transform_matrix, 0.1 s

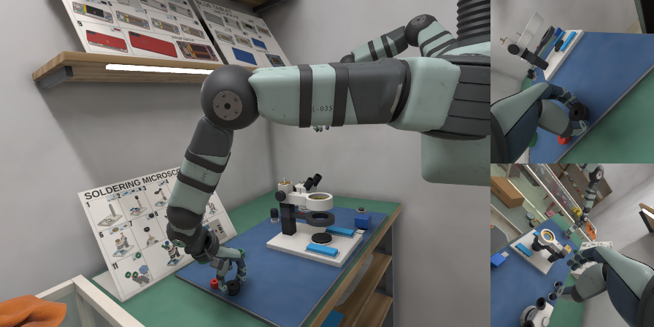R 471 -236 344, -1 0 -100, 9 100 0, 42, tips 13 12 104, 20 67 105, 6 67 105, -8 34 55. L 476 280 33, 0 0 -100, 1 100 0, 30, tips 13 -16 104, 20 -59 105, 5 -60 105, -8 -34 53. Base. Camera 41 677 420, 65 -74 -18, -76 -65 -11
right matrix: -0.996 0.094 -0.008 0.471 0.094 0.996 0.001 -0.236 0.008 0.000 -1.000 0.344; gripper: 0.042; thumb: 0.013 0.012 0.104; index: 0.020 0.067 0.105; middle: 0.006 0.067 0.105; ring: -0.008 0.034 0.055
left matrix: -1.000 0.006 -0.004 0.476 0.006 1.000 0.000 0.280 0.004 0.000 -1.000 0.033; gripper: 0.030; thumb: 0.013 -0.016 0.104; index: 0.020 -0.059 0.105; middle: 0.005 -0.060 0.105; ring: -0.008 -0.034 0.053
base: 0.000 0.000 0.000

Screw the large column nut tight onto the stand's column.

left matrix: -1.000 0.006 -0.004 0.476 0.006 1.000 0.000 0.280 0.004 0.000 -1.000 0.046; gripper: 0.016; thumb: 0.014 -0.034 0.100; index: 0.019 -0.051 0.103; middle: 0.005 -0.051 0.102; ring: -0.008 -0.034 0.051
